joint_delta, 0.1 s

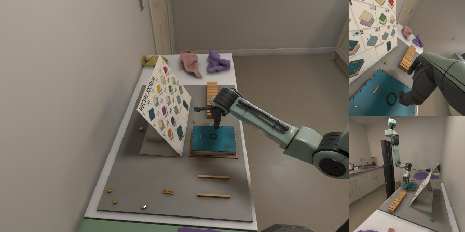R joints 34 8 93 -32 -76 56, 470 -382 104, 3 -6 -100, 1 -100 6, 36, tips 20 14 144, 22 85 130, 8 53 90, -13 48 80. Torso joints 828. Base. Camera 499 372 817, 15 -73 -67, -99 -12 -8

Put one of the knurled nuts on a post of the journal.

R476477527532527433490t502511485i500496500m500500501r500500500
